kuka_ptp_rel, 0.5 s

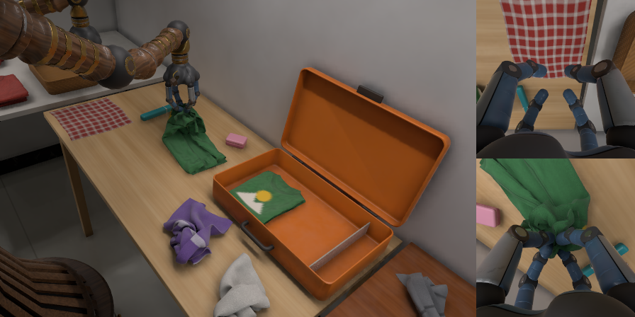R joints -25 50 -20 42 9 -95 -53, 741 139 120, 0 -14 -99, -2 99 -14, 11, tips 0 -16 175, 14 0 173, -2 15 174, -11 -4 172. L joints 92 47 -93 116 49 -106 -25, 506 464 190, 0 0 -100, -72 70 0, 50, tips 0 35 179, 35 0 179, 0 -34 179, -34 0 179. Torso joints 480. Base. Camera 101 -931 850, 52 59 -61, 79 -61 8

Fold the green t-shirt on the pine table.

R: PTP_REL {A1 -0.29, A2 0.03, A3 0.30, A4 -1.25, A5 0.13, A6 1.43, A7 0.69}
R: GRIP(0.0)
L: GRIP(49.8)
